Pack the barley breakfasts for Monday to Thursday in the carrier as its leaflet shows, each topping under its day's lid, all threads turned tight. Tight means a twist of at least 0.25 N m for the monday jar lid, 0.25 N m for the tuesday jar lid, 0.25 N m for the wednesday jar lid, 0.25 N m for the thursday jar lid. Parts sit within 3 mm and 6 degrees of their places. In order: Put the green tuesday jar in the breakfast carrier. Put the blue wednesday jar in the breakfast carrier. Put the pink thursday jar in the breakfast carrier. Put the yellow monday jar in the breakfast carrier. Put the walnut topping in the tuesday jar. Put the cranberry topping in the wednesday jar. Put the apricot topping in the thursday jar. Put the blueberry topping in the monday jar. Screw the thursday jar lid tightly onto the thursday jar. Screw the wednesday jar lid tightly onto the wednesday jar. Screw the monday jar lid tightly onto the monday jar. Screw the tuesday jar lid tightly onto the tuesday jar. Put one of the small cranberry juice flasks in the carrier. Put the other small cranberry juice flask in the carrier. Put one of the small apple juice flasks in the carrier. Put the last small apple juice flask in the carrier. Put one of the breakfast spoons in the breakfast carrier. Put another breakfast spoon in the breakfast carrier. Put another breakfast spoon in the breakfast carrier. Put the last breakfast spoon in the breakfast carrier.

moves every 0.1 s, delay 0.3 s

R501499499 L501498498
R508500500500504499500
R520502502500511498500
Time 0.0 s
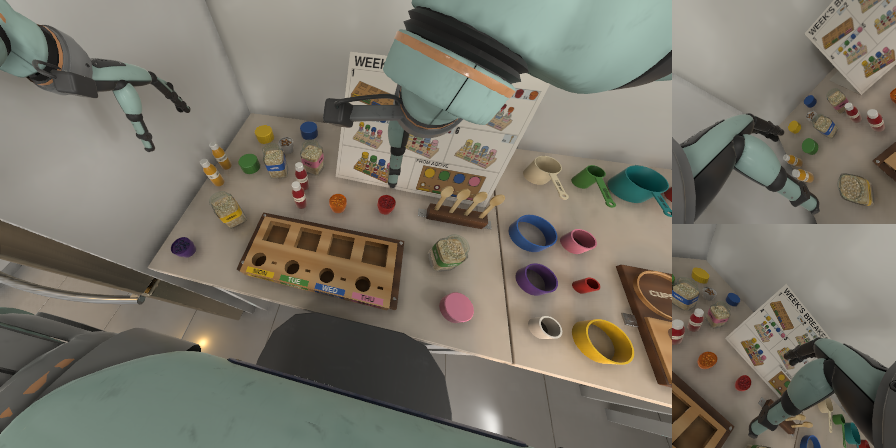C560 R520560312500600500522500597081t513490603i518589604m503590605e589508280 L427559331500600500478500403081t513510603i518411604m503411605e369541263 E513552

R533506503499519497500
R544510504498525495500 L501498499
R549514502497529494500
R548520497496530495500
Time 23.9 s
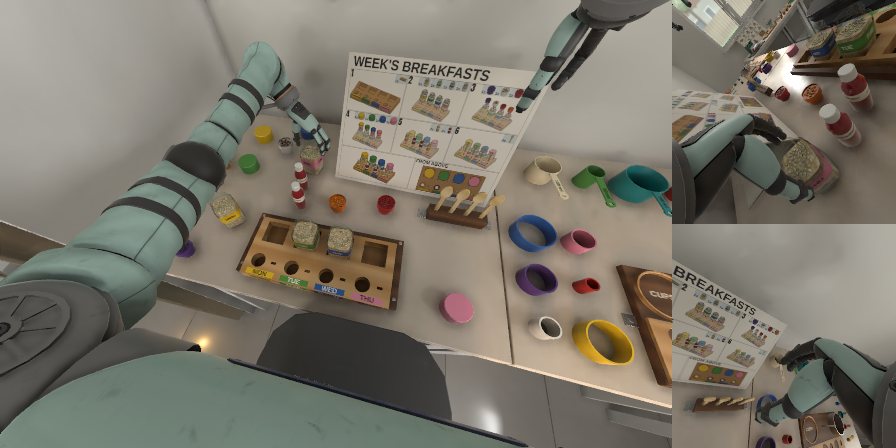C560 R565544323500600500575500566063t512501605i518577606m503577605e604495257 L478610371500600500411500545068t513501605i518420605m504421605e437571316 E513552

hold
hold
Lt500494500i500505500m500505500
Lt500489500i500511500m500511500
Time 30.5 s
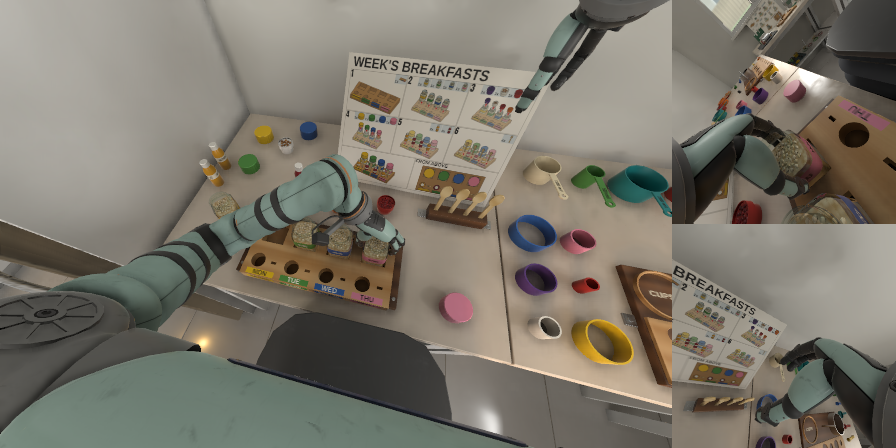C560 R565544323500600500575501566063t512501605i518577606m503577605e603495258 L518613298500600499403501523055t511494604i517427605m503426605e432602294 E513552

L500490499i500503500m500503500
L500476499t500499500i500502500
L495463495500498500500
L487454487500495500500e494473523
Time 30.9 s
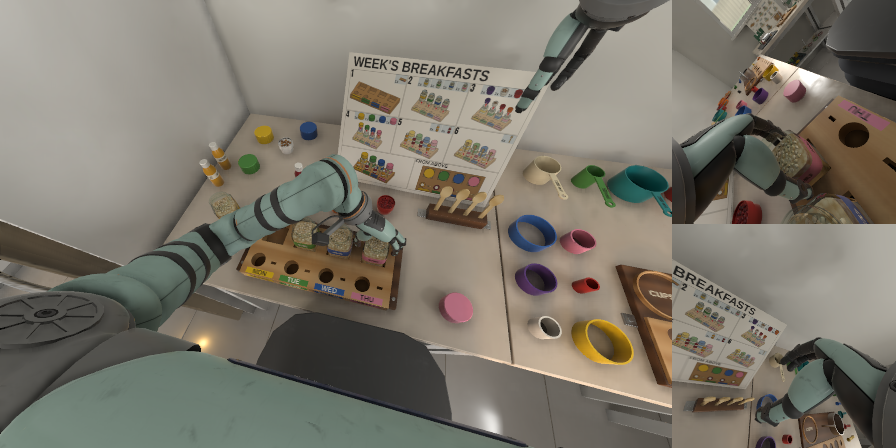C560 R565544323500600500575500566063t512501605i518577606m503577605e603495258 L518613298500600499403501523065t513499604i517422605m503421605e432602294 E513552

L473456483500492500500e482473518
L458467485499489500500e462476508
L458481491499490500500e459483499
L471492498500494501500e471492495
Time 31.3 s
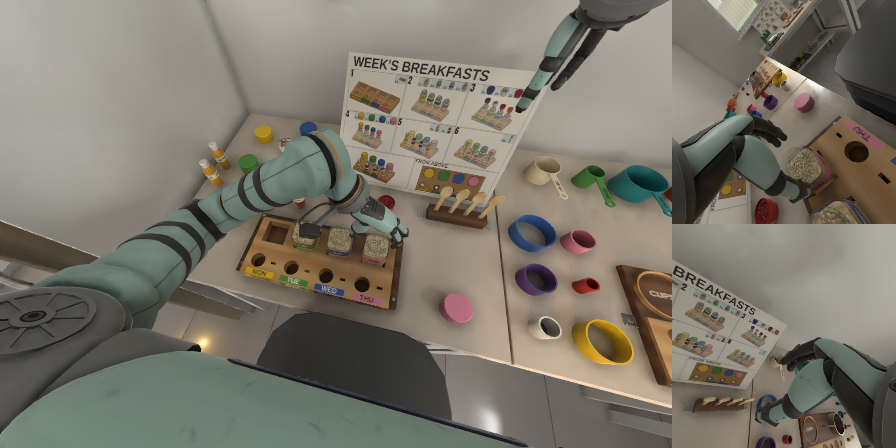C560 R565544323500600500575501566063t512501605i518577606m503577605e603495258 L514596294501600500402501518063t513498604i517423605m503423605e431593303 E513552

L483498503499497501500
L487500504499497501500
L487500503500497501500
L487499503500498500500e487502492
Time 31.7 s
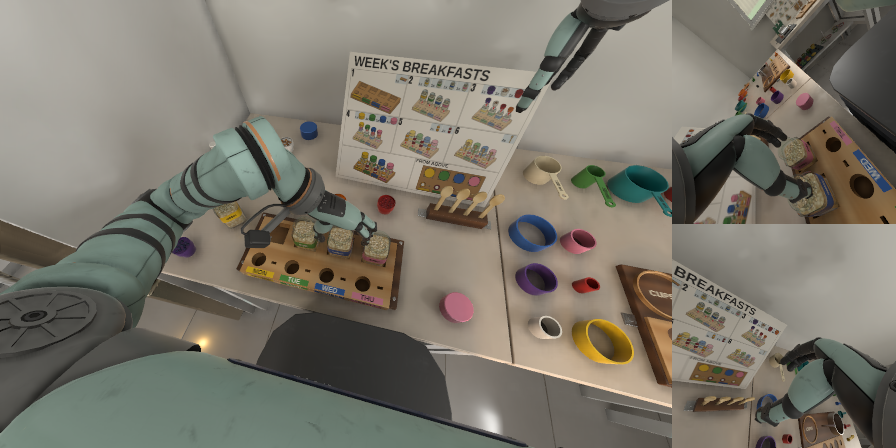C560 R565544323500600500575500566063t512501605i518577606m503577605e604496258 L499589292501600500400501505063t513498604i517423605m503423605e417585304 E513552

L486499504500497500500e492510488
L486499501499498502500e514532483
L486499501499498502500e550561469
L483501507500496500500e563563461
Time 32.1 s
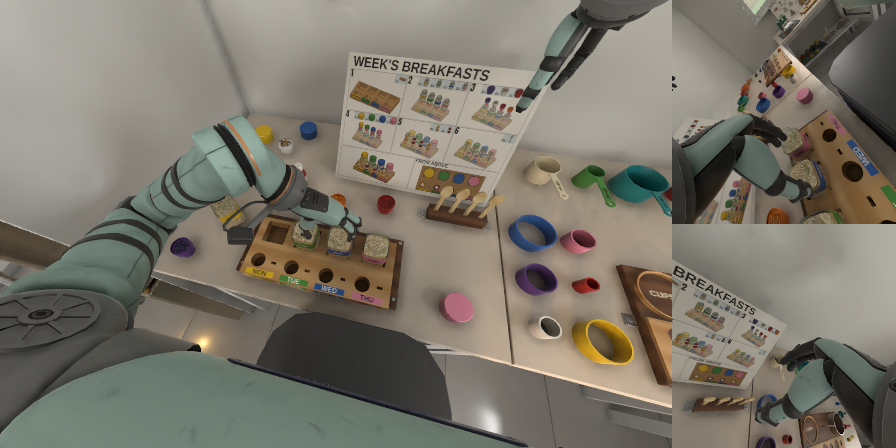C560 R565544323500600500575501566063t512501605i518577606m503577605e603495258 L493590294501600499400501501063t513498604i517423605m503423605e410585300 E513552

L481501512501494499500e537536470
L478501513502494500500e502511485
L474502511502494502500e482500491
L468504513501493502500e473498489
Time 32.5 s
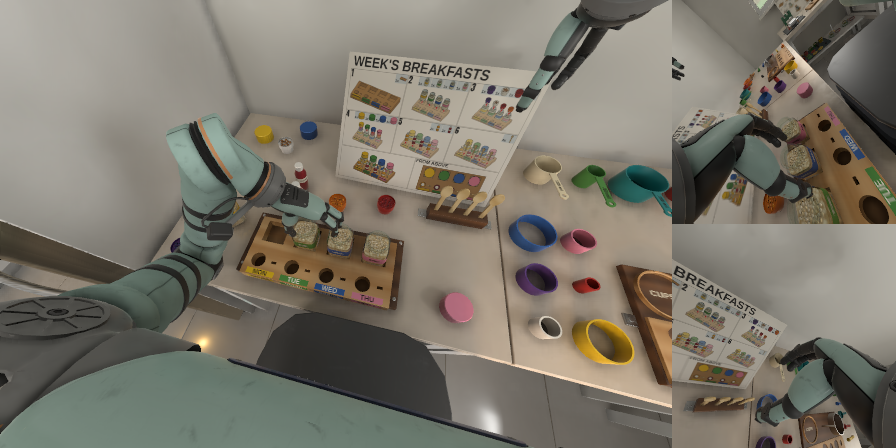C560 R565544323500600500575501566063t512501605i518577606m503577605e603495258 L485590296501600498400501496062t513498604i517423605m503423605e425606287 E513552

L457505520500491501500e464497483
L448507526500489500500e459495479
L445508527501488501500e460493477
L445508527501488501500e463490478
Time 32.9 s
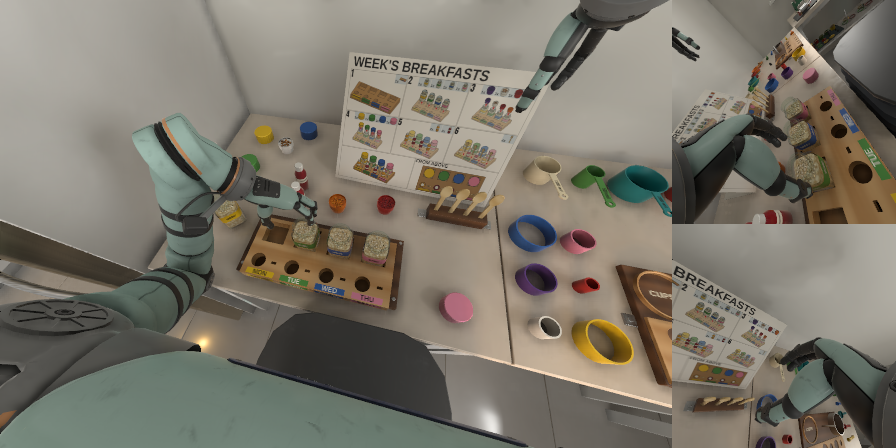C560 R565544323500600500575500566063t512501605i518577606m503577605e604495258 L473592303501600499401501486062t513498604i517423605m503423605e421610281 E513552

L445507528500488501500e468489480
L448507526500488501500e475489484
L454506522501489501500e485493489
L464504518501491501500e494498495
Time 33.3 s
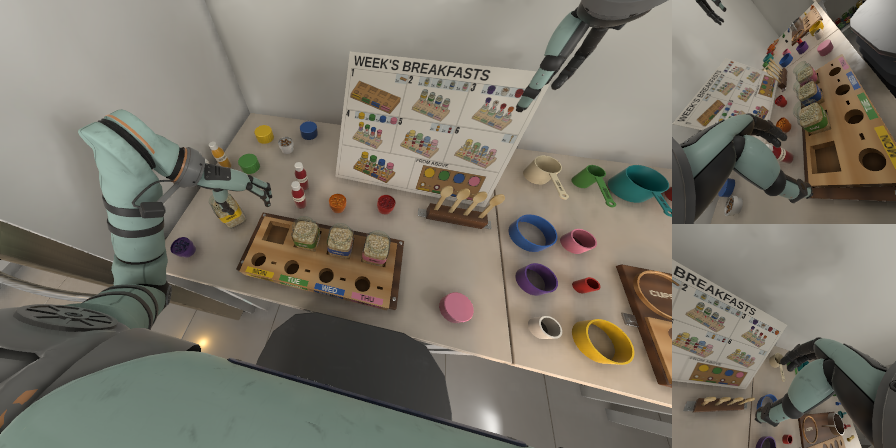C560 R565544323500600500575500566063t512501605i518577606m503577605e604495258 L448596315501600499405501468062t513498604i517423605m503423605e403606270 E513552

L475503512501494501500e499499500
L485501507501496501500e501500501
L493500503e502500502
L497499501
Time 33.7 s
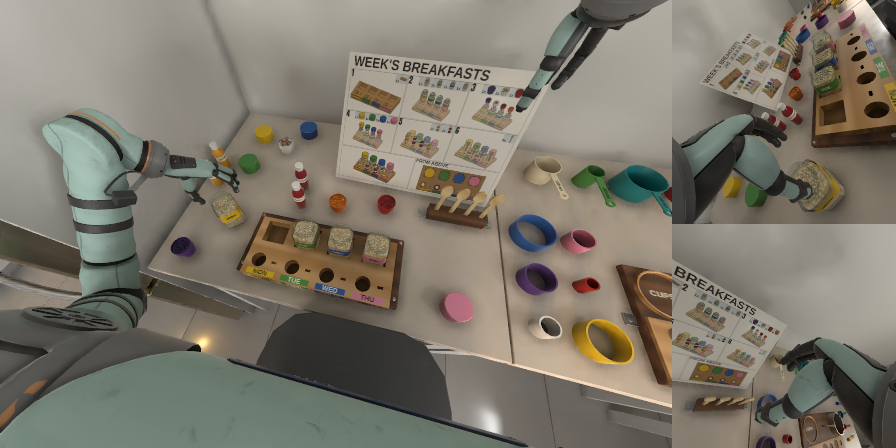C560 R565544323500600500575500566063t512501605i518577606m503577605e604495258 L430598325501600499411501455062t513498604i517423605m503423605e396603265 E513552

hold
hold
hold
hold
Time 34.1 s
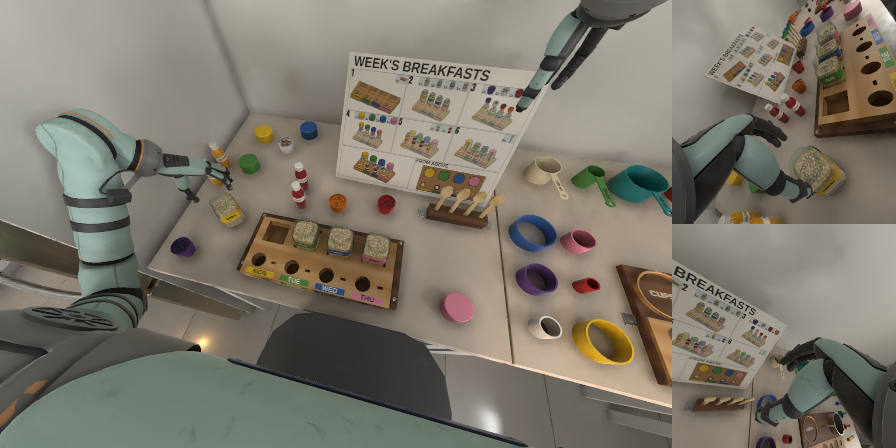C560 R565544323500600500575500566063t512501605i518577606m503577605e604495258 L426599327501600500412501453062t513498604i517423605m503423605e396603265 E513552

hold
L502498499
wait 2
L501505499500497500500t500501500i500499500m500498500
L501512499500495500500t500503500i500497500m500497500
L501518499
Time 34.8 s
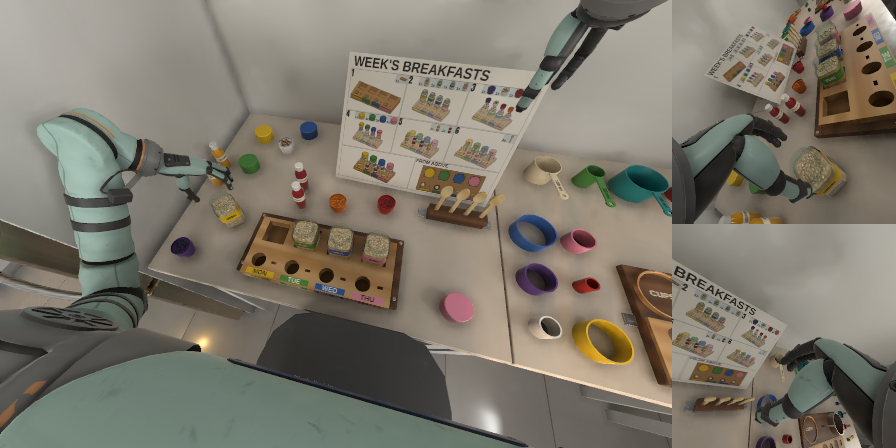C560 R565544323500600500575500566063t512501605i518577606m503577605e604495258 L427599327500600500412500453062t513498604i517423605m503423605e396603265 E513552

L501522499500499500500e522517494
L500522499e523516494
L500519499e519512495
L500513499
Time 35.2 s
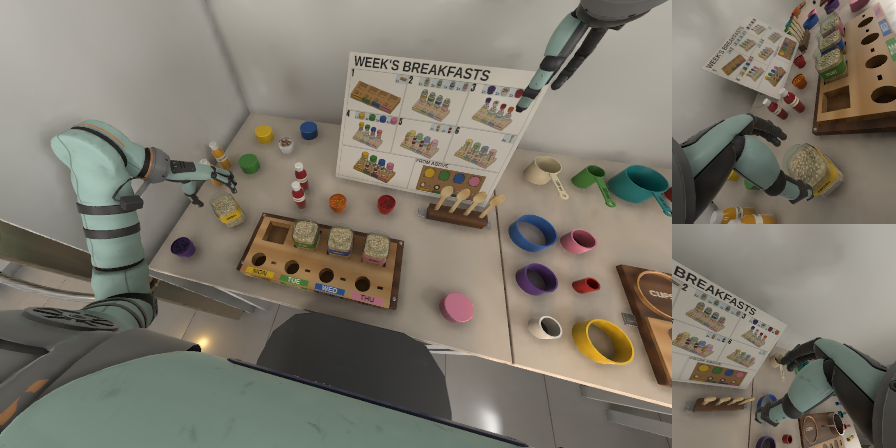C560 R565544323500600500575500566063t512501605i518577606m503577605e604495258 L427605327501600500414501449067t513500604i517421605m503421605e400607262 E513552

L500508499
hold
hold
hold
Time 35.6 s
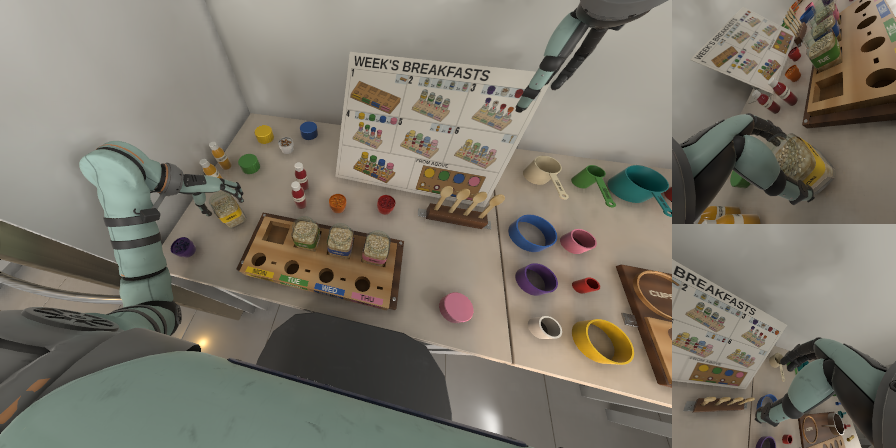C560 R565544323500600500575500566063t512501605i518577606m503577605e604495258 L427613327501600500414501448068t513501604i517420605m503420605e408613260 E513552

Lt500494500i500505500m500506500
Lt500488500i500511500m500511500
Lt500487500i500512500m500512500
Lt500488500i500512500m500512500
Lt500499500i501500500m501500500
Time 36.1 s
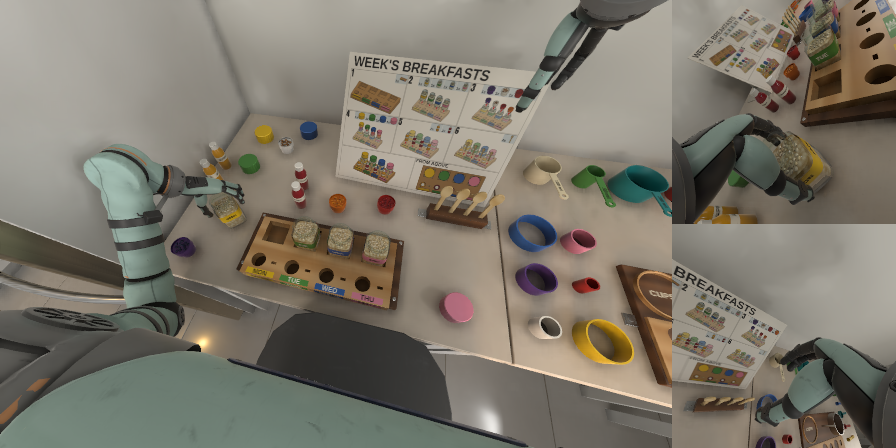C560 R565544323500600500575500566063t512501605i518577606m503577605e604495258 L427615327501600500414501448066t513500604i517421605m503422605e409614259 E513552

Lt501486499i500507499m501503499
Lt502473495i500515498m501507498
Lt503464491i499521496m500511497
L503492498500501500500
L505481496500504500500t502465490i499523495m500514497
L512471490500510500500e476483509
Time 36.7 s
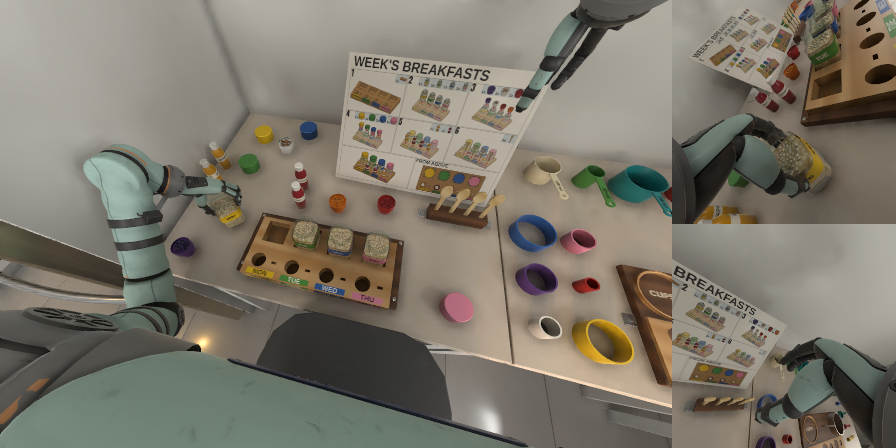C560 R565544323500600500575500566063t512501605i518577606m503577605e604495258 L427615327501600500414500448049t513492604i518431605m504430605e409614259 E513552

L524466481500518500500i500524495e474480511
L533466475500522500500e476478514
L538468473500524500500
L541473476500524499500
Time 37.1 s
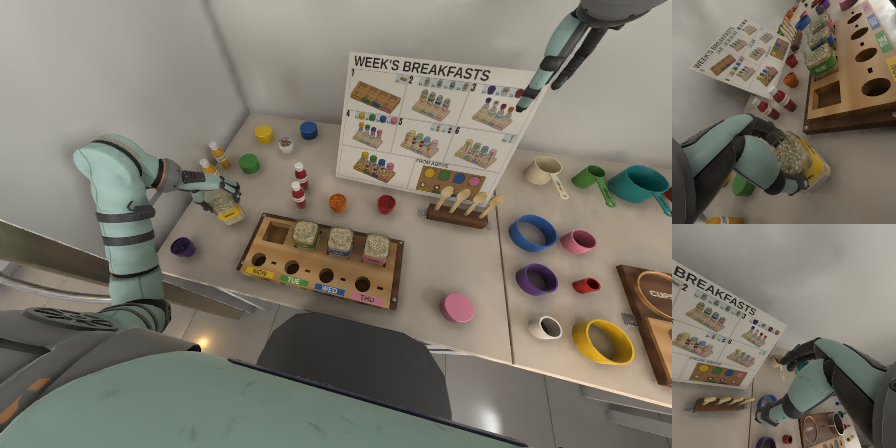C560 R565544323500600500575500566063t512501605i518577606m503577605e604495258 L429608325500600500411500455048t513491604i517430605m503430605e403610261 E513552

L545481481499524499500e504487531
L541495488499522499500e513496528
L530511495500519499500e513503514
L517519499500514499500e512509503
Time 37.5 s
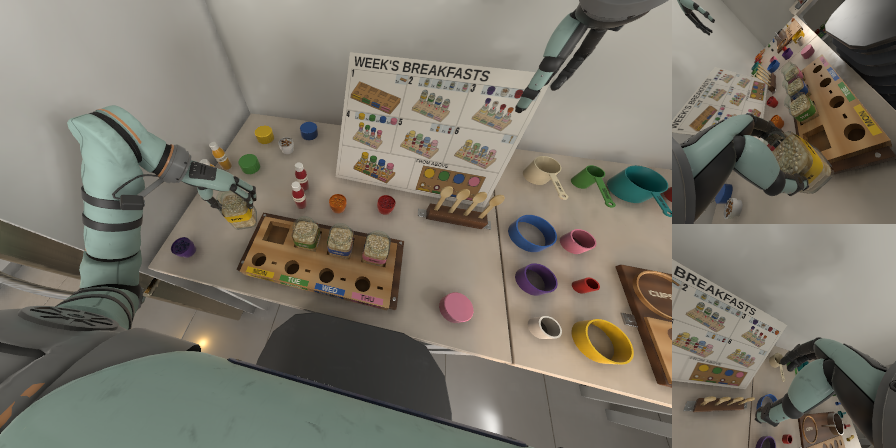C560 R565544323500600500575500566063t512501605i518577606m503577605e604496258 L443597316499600500401499484048t512491604i518431605m504430605e394600269 E513552

L507517499500510499500
L502511498500506499500
L501505499500503500500t504465490
L500501499500502500500
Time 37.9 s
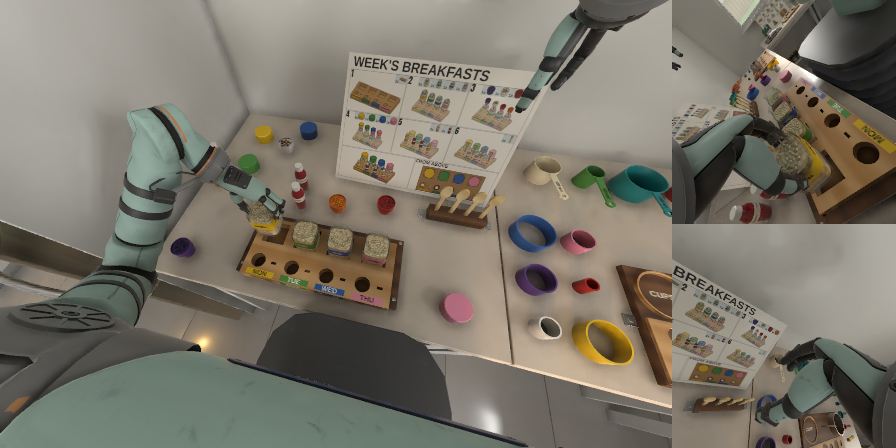C560 R565544323500600500575500566063t512501605i518577606m503577605e603495257 L458600312500600499401500517048t512491604i518431605m504430605e399600276 E513552

L500499499
hold
hold
L500501499
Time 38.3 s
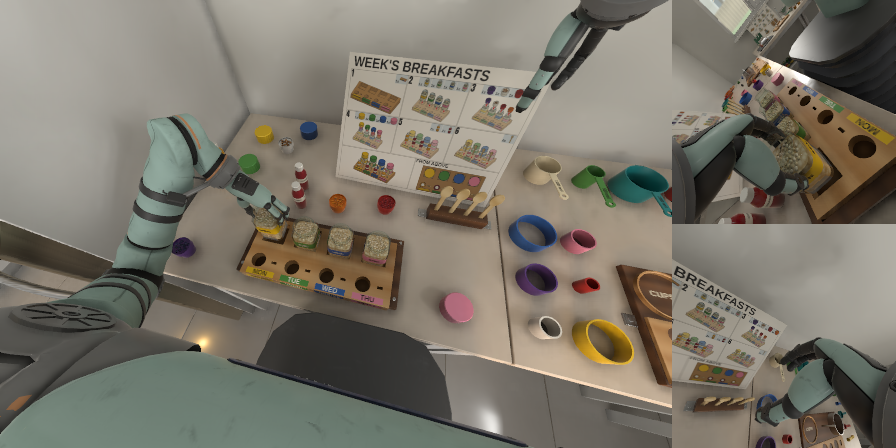C560 R565544323500600500575500566063t512501605i518577606m503577605e604495258 L459604312500600499403500523048t513491604i518431605m504430605e401602275 E513552

L500504499
L500505499
L500505499
L500506499501501500500
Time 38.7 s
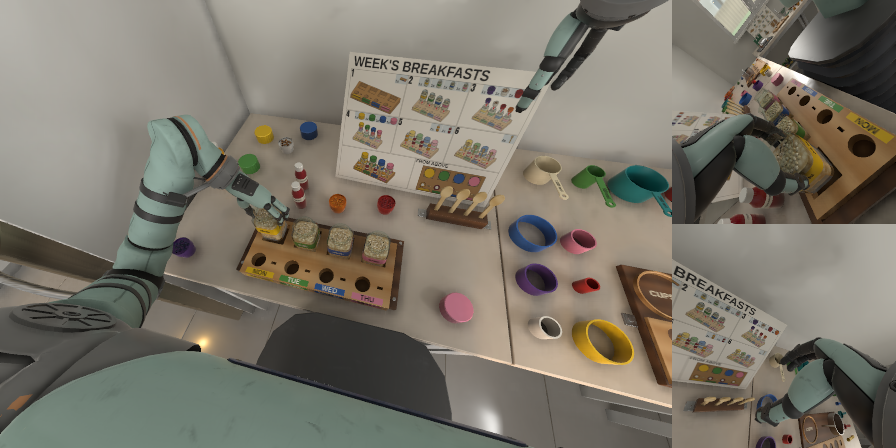C560 R565544323500600500575500566063t512501605i518577606m503577605e604495258 L459605312500600499403501524048t513491604i518431605m504430605e401603274 E513552

L501508499
L501508499500500500500e501504495
L500507499e500502495
L500505499e501503496
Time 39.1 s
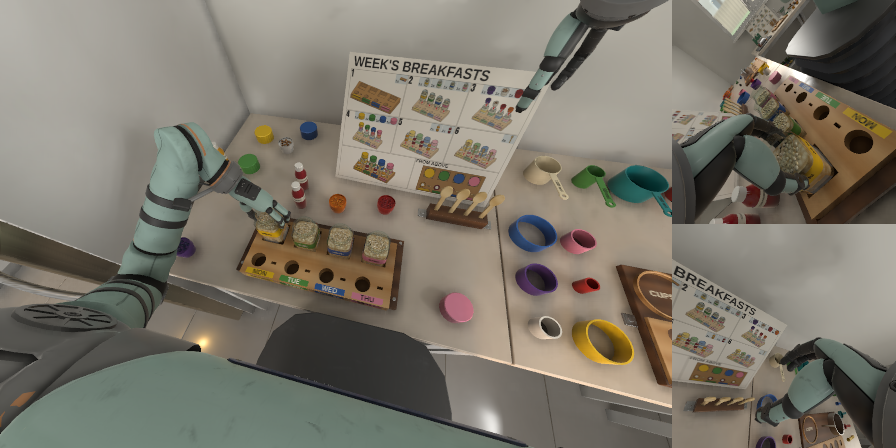C560 R565544323500600500575500566063t512501605i518577606m503577605e604495258 L459608312500600499403501524048t513491604i518431605m504430605e402605272 E513552

L500503498e502503497
Le501502499
L500499499
hold
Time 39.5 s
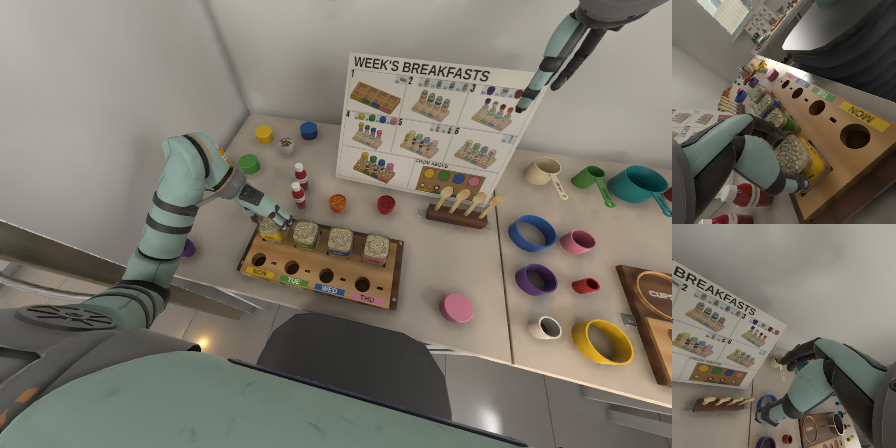C560 R565544323500600500575500566063t512501605i518577606m503577605e604496258 L459612312501600499403501524048t513491604i518431605m504430605e403607270 E513552

hold
L500500499t501482498i499512499m500507499
Lt500501500i500501500m500501500
Li500499500m500499500
Lt500501500i500498500m500498500
Lt500501500i500498500m500498500
Lt500502500i500497500m500497500
Lt500508500i500492500m500492500
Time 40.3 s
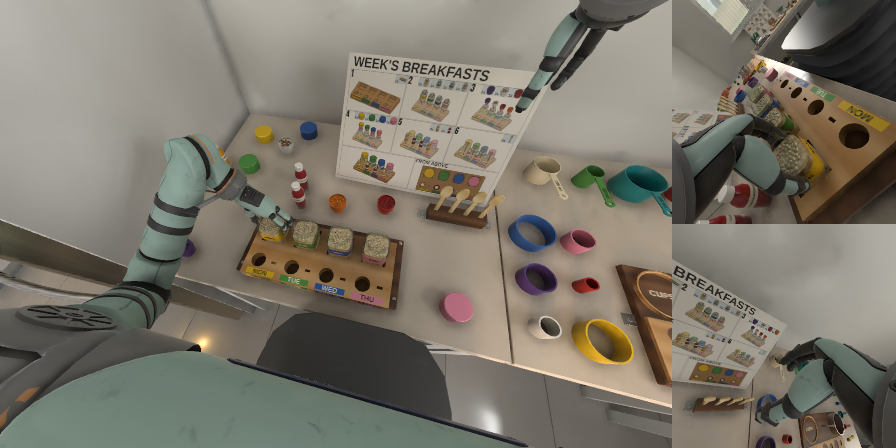C560 R565544323500600500575500566063t512501605i518577606m503577605e604496258 L459613312500600499403501524051t513493604i518429605m504429605e403607269 E513552

Lt500506500i500494500m500493500
L501498499t500503500i500497500m500497500
Li500501500m500501500
L500491499t500499500
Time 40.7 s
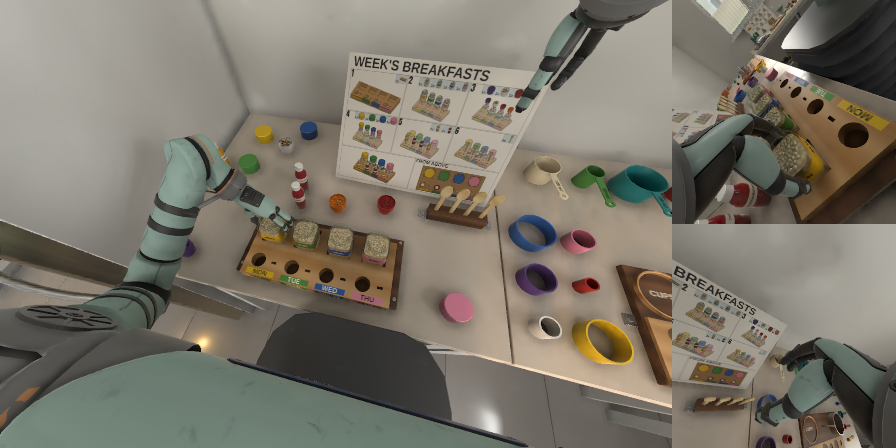C560 R565544323500600500575500566063t512501605i518577606m503577605e604495258 L459613312501600499403501524058t513496604i518425605m504425605e403607269 E513552

L500478499
L501465502500498500500
L503454508500493499500t500499500e489473530
L507456521500488499500e499475534
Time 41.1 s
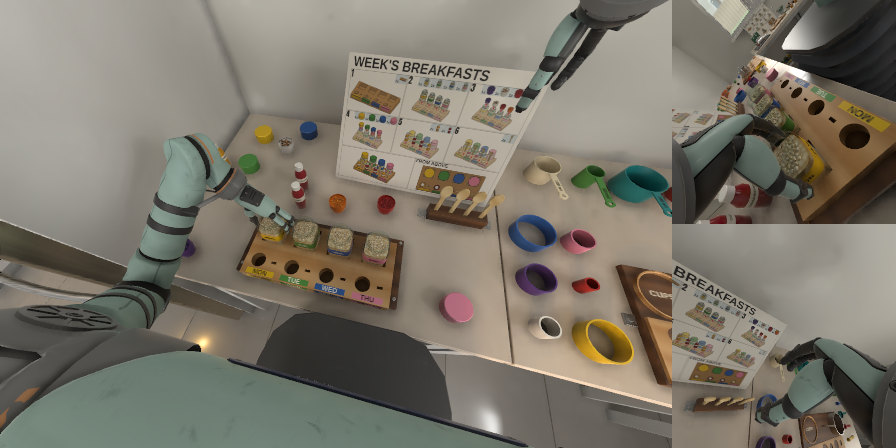C560 R565544323500600500575500566063t512501605i518577606m503577605e604495258 L459612312500600499403501524064t513499604i518423605m504423605e402606270 E513552

L513467537500485500500e511480536
L516478547500483500500e521486535
L517485552501482500500e528492531
L517491554501482500500e532495527
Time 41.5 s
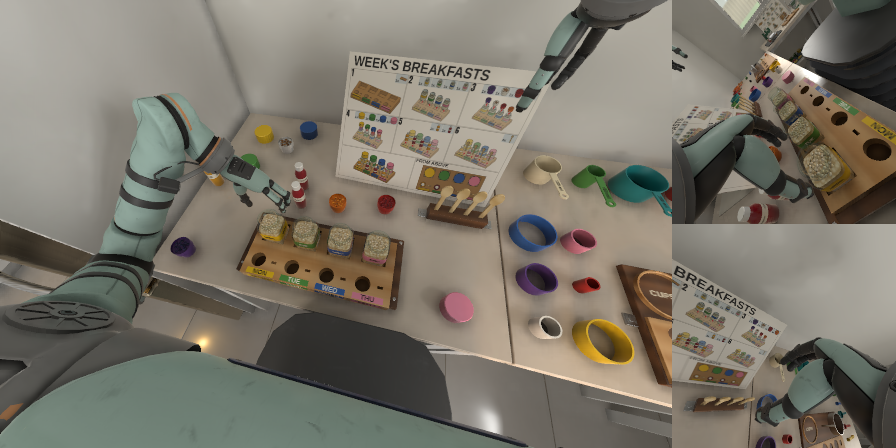C560 R565544323500600500575500566063t512501605i518577606m503577605e604495258 L460595317501600499401501514063t513499604i518423605m504423605e398595282 E513552

L514495554502482500500e534496523
L510498554502482500500e534498520
L505502554502482500500e533497518
L497508554502482500500e530497514
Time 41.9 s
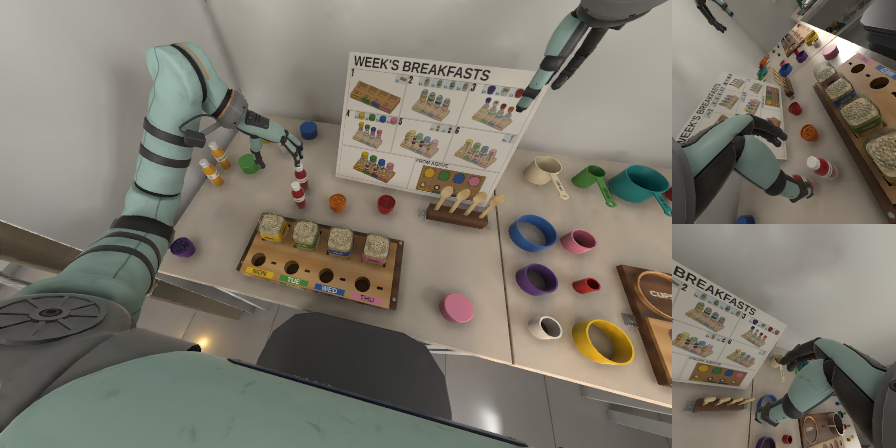C560 R565544323500600500575500566063t512501605i518577606m503577605e604495257 L467588340500600498401500488063t513498604i518423605m504423605e409590296 E513552

L489513552502482501500e525497510
L482518548502481501500
L476522545502482501500
L475524539502483501500
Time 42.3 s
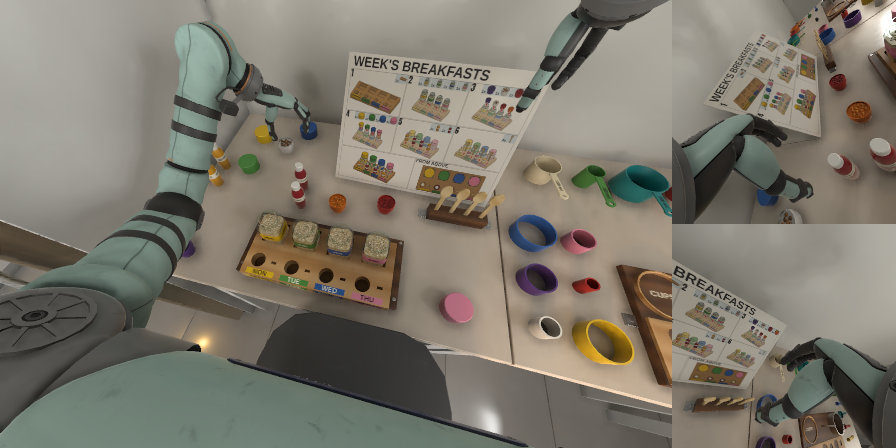C560 R565544323500600500575500566063t512501605i518577606m503577605e603495257 L469589365501600499408501462063t513498604i518423605m504423605e422587304 E513552

L479525531502485501500
L486522520502489501500
L492517510502492501500
L497513503501495501500
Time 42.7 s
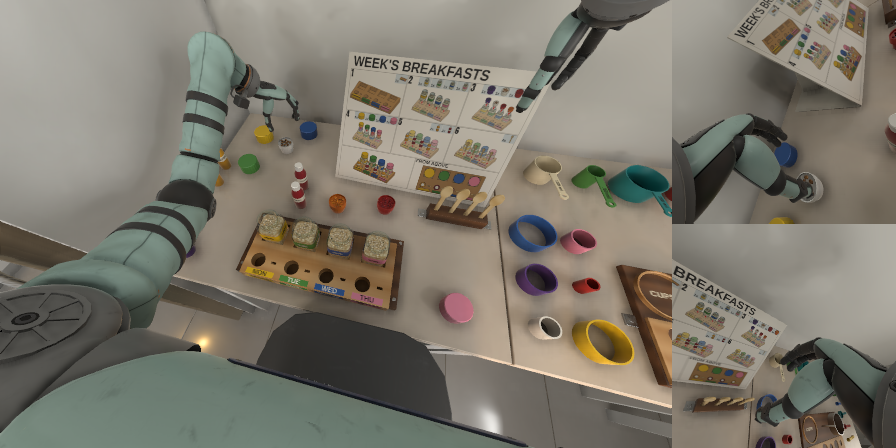C560 R565544323500600500575500566063t512501605i518577606m503577605e604495257 L460599385501600499421500438063t513498604i518423605m504423605e427584308 E513552

L499507500501497501500
L500502499
hold
hold
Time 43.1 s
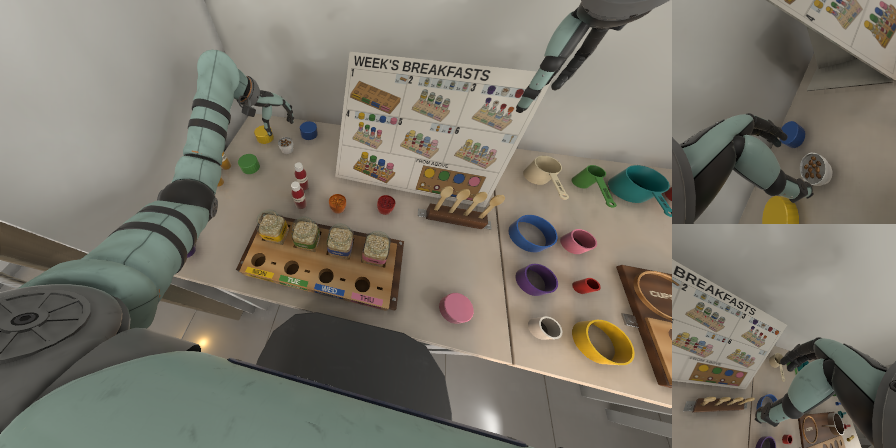C560 R565544323500600500575500566063t512501605i518577606m503577605e604495257 L455607392500600500430500429063t513498604i518423605m504423605e428585308 E513552

hold
L500505499t500498500i500501500
L500511499t500491500i499505500m500503499
L500516499t500497500i500501500m500501500
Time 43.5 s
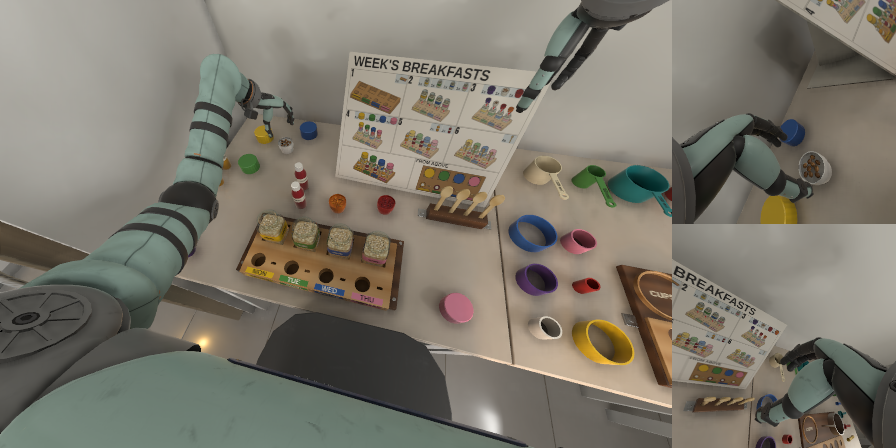C560 R565544323500600500575500566063t512501605i518577606m503577605e604495257 L455608392500600501431500428063t513498604i518423605m504423605e428585307 E513552

L500520499t500491500i500506500m500504500
L500520499t499503500i500499500m500501500
L500517499i500499500
L500512499i500498500
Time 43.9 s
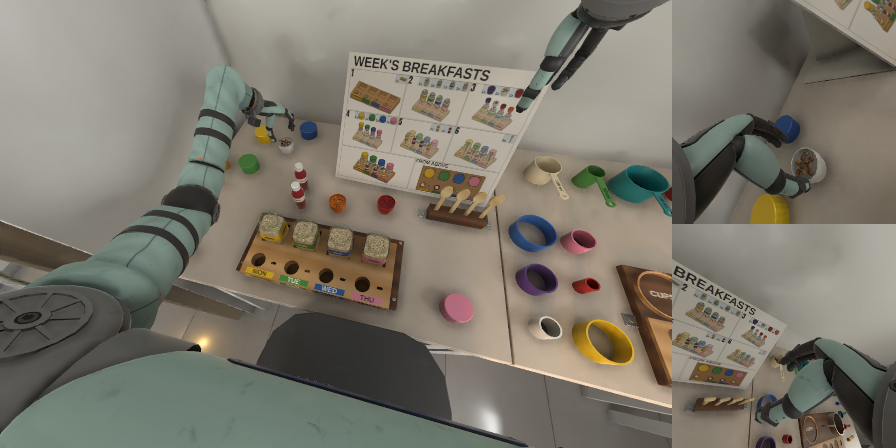C560 R565544323500600500575500566063t512501605i518577606m503577605e604495257 L455615392500600501431500428056t513493605i518426605m504424605e428587306 E513552

L501507498
L501502498t500501500
hold
hold
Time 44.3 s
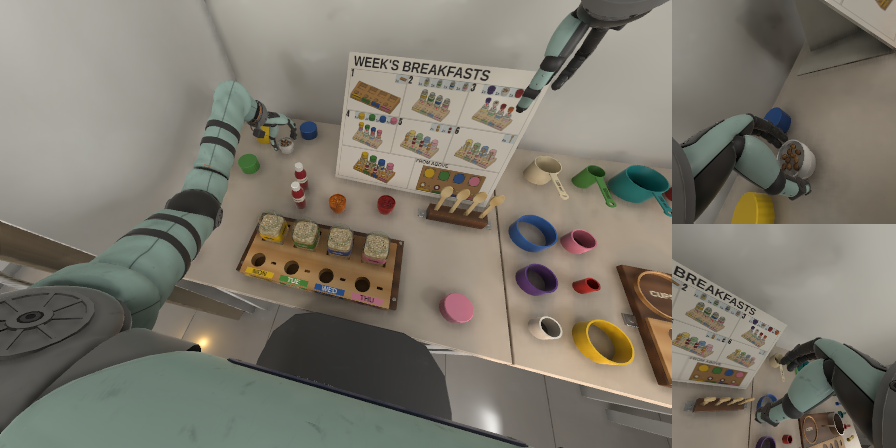C560 R565544323500600500575500566063t512501605i518577606m503577605e604495257 L455622392500600501431500428057t512495605i518426605m504426605e429589305 E513552

hold
hold
hold
L499497499
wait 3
Lt500495500i500505500m500506500
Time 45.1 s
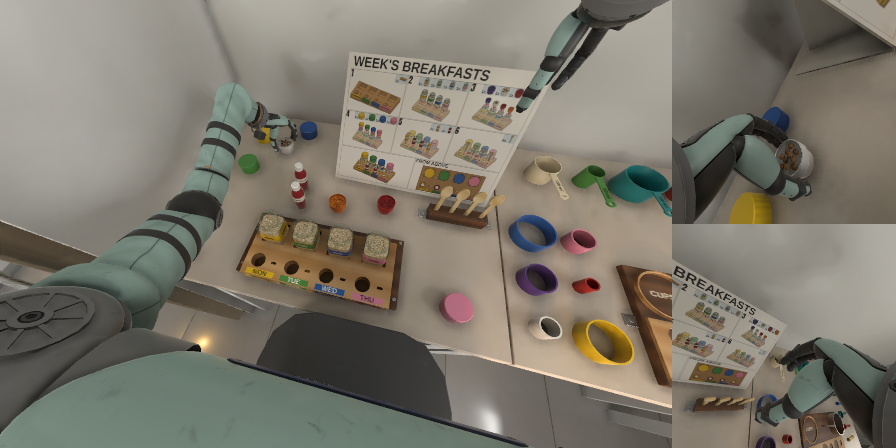C560 R565544323500600500575500566063t512501605i518577606m503577605e604495257 L455622392500600501431500428058t512496605i518426605m504426605e429589305 E513552

Lt500489500i500511500m500511500
Lt500488500i500512500m500512500
Lt500489500i500512500m500512500
Lt500499500i500501500m500499500
Lt501493499i500503499m500499499
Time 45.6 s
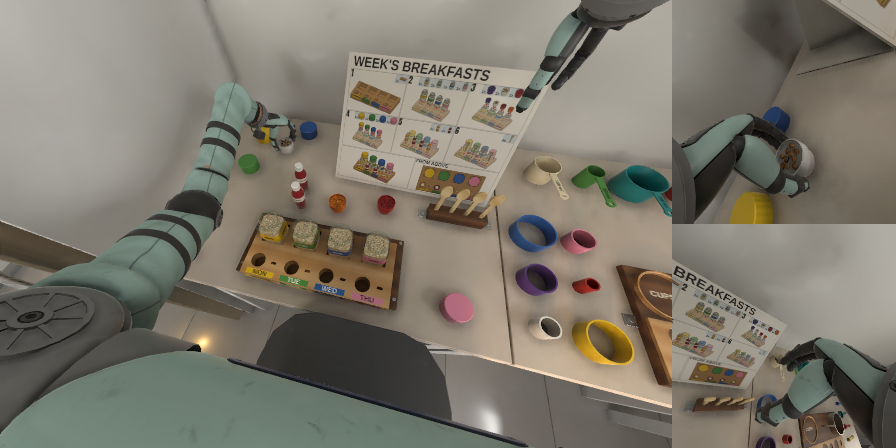C560 R565544323500600500575500566063t512501605i518577606m503577605e604495257 L455622392500600501431500428044t512490605i518433606m504433605e429589305 E513552

Lt501487498i499506499m500500499
Lt501486498i499508498m500503499
L501491497500502500500t501486498i499511498m500506499
L501477495500505500500
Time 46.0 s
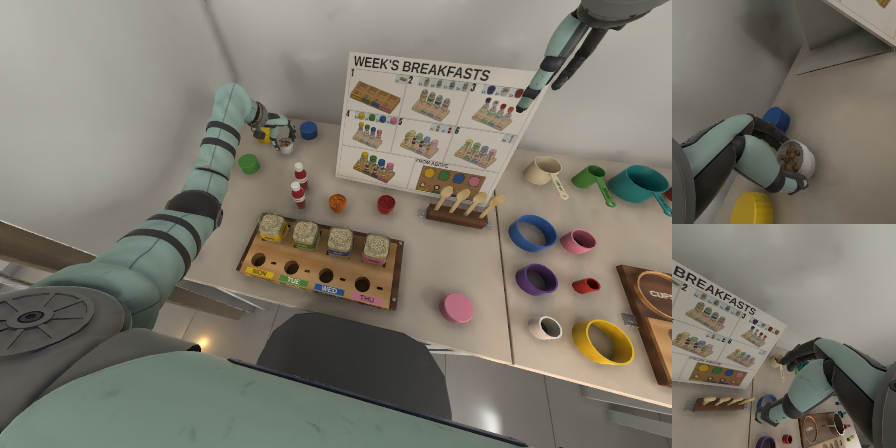C560 R565544323500600500575500566063t512501605i518577606m503577605e604495257 L455622392500600501431500428042t513489605i518434606m503435605e429589305 E513552

L503464486500510500500
L506457471500518500500
L508457459500522500500
L509460453499523500500
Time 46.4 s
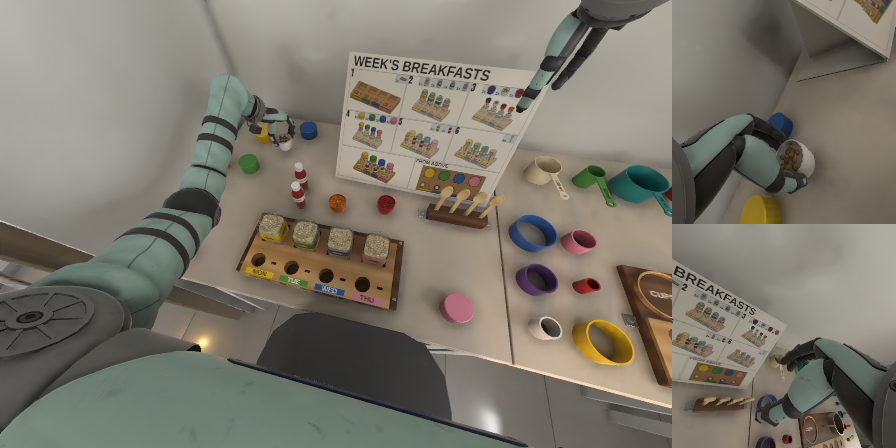C560 R565544323500600500575500566063t512501605i518577606m503577605e604495257 L456616390500600501427500432040t513488605i517434605m503436605e428588305 E513552

L510464450498524500500
L512470447498524500500
L514476444498524499500e481498493
L515483442498524499500e482499492
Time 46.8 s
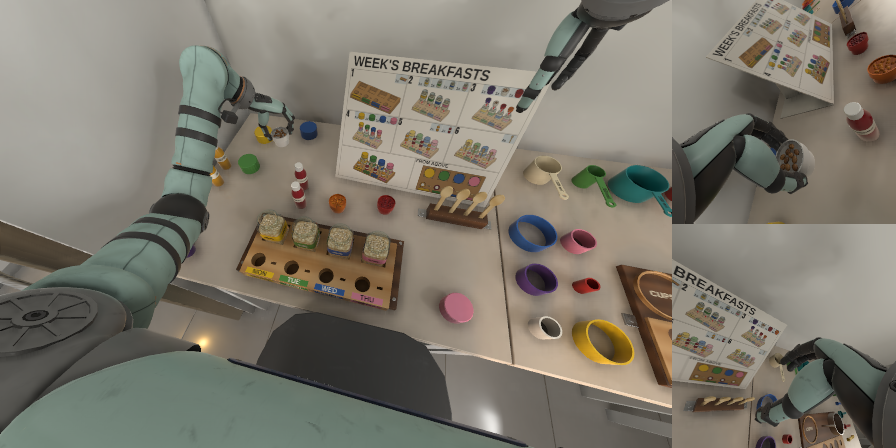C560 R565544323500600500575501566063t512501605i518577606m503577605e604495257 L459598373500600502409501459040t513488605i517434605m503436605e422589303 E513552

L516490441498524500500e483500492
L517496441498524500500e486501492
L518501441498524500500t499486498e491504491
L519504440498524500500e496506491
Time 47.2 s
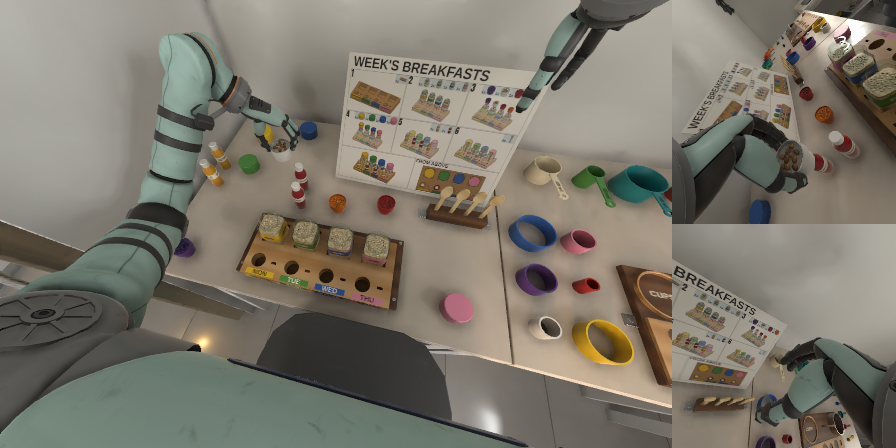C560 R565544323500600500575501566063t512501605i518577606m503577605e604495257 L465589348500600502400500494040t513488605i517434605m503436605e413589300 E513552

L518506445498522499500e499508493
L515507453498519499500e502508495
L511506464498515500500e504507497
L508504475498510500500
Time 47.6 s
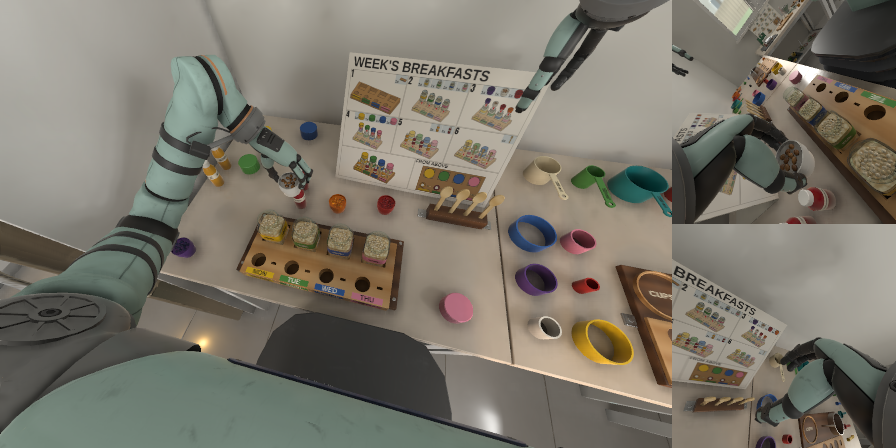C560 R565544323500600500575500566063t512501605i518577606m503577605e604495258 L474591323500600502404499529040t512488605i517434605m503436605e409591295 E513552

L506502484499506500500
L503500490499504500500
L501499494
hold
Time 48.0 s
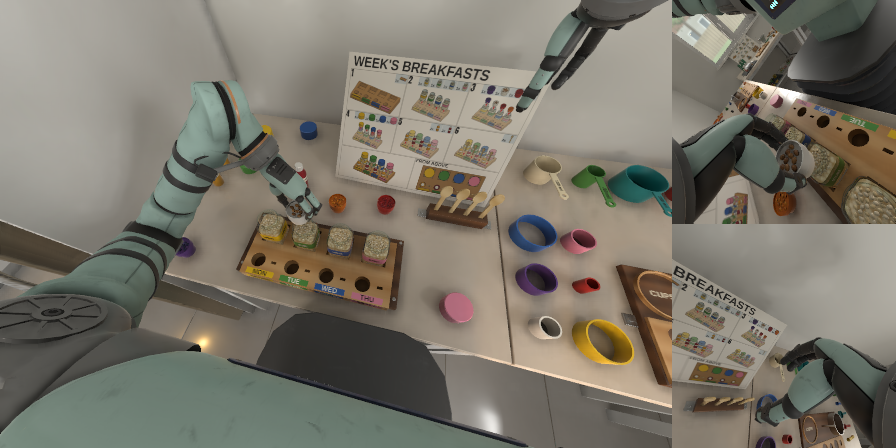C560 R565544323500600500575500566063t512501605i518577606m503577605e604495258 L478593309500600501412500547040t512488605i517434605m503436605e409593293 E513552

hold
L500499499
hold
Lt502486498
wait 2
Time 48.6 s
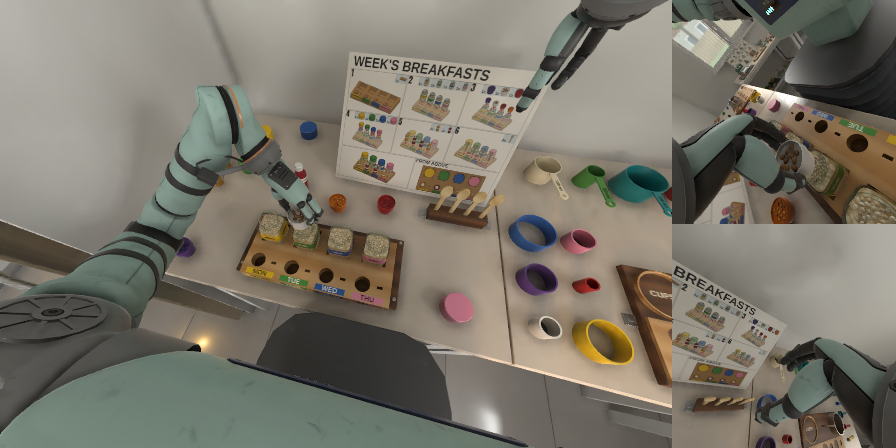C560 R565544323500600500575500566063t512501605i518577606m503577605e604495258 L478594307500600500413500549040t512488605i517434605m503436605e409594293 E513552

hold
L500499499
hold
L500499499
